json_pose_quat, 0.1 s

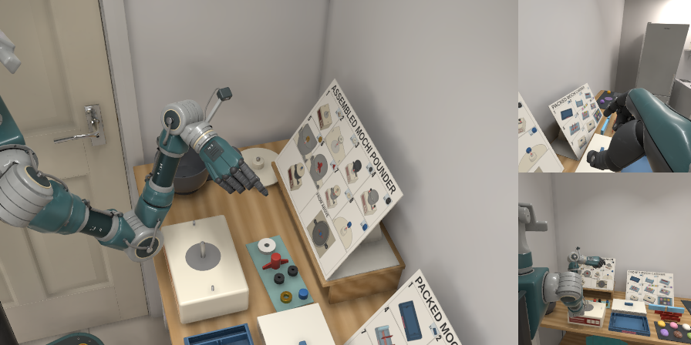R 513 -331 390, 50 -51 -70, -28 -86 43, 39, tips 15 9 125, 15 84 126, 6 43 74, -10 40 67, -21 39 59. Base. Camera -43 -1171 1449, 39 58 -71, 85 -53 3
{"arm": {"position": [0.513, -0.331, 0.390], "rotation": [0.255, 0.920, -0.070, 0.289], "gripper": 0.039, "thumb": [0.015, 0.009, 0.125], "index": [0.015, 0.084, 0.126], "middle": [0.006, 0.043, 0.074], "ring": [-0.010, 0.040, 0.067], "little": [-0.021, 0.039, 0.059]}, "base": [0.000, 0.000, 0.000]}

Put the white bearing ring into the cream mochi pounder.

{"arm": {"position": [0.530, -0.315, 0.338], "rotation": [0.216, 0.940, -0.029, 0.262]}}
